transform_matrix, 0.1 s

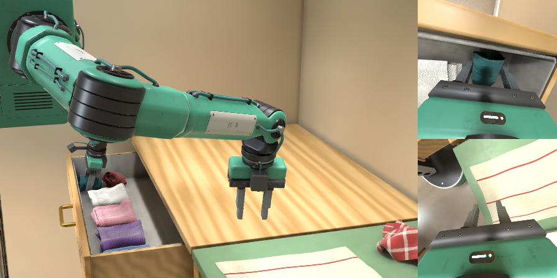R 470 -431 321, -2 16 -99, 98 -18 -5, 40. L 200 589 28, -24 19 -95, 0 98 20, 65. Base. Camera 75 -1536 846, 25 92 -30, 96 -26 0
right matrix: 0.190 0.982 -0.018 0.470 0.969 -0.185 0.165 -0.431 0.159 -0.049 -0.986 0.321; gripper: 0.040
left matrix: -0.971 0.002 -0.241 0.200 -0.045 0.980 0.192 0.589 0.237 0.197 -0.951 0.028; gripper: 0.065
base: 0.000 0.000 0.000

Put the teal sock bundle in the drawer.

right matrix: 0.190 0.982 -0.017 0.471 0.969 -0.185 0.166 -0.431 0.160 -0.048 -0.986 0.321
left matrix: -0.971 0.002 -0.240 0.200 -0.045 0.980 0.192 0.589 0.236 0.197 -0.952 0.029; gripper: 0.074
